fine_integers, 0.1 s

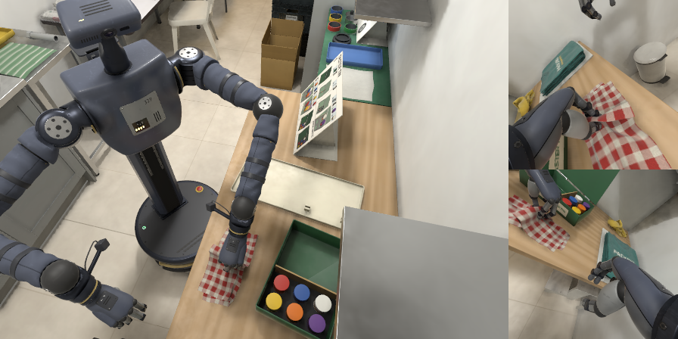R 526 -343 135, 0 0 -100, 91 42 0, 36, tips 15 21 125, 24 72 126, 6 72 125, -10 40 66, -21 38 59. L 581 -52 54, 0 0 -100, -46 89 0, 0, tips 15 -35 125, 24 -48 125, 7 -50 125, -10 -43 56, -22 -42 51. Base. Camera 874 -206 1002, -44 40 -81, 67 74 0
52583,-34317,13462,-16970,-26436,-75,3581,1469,2132,12451,2386,7199,12552,642,7227,12491,-1002,3998,6631,-2117,3848,5940,58051,-5150,5373,-7497,30494,-51,0,1485,-3522,12512,2433,-4792,12495,697,-5048,12470,-987,-4301,5580,-2181,-4193,5103,0,0,0

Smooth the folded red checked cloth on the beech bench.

52574,-34312,13455,-16969,-26436,-75,3559,1433,2103,12448,2437,7257,12602,640,7231,12488,-1010,4000,6626,-2137,3937,5868,58021,-4991,5856,-7491,30501,-42,0,1875,-7021,10838,1818,-3289,11747,462,-3729,11742,-999,-4326,5572,-2105,-4108,5162,5,0,-3
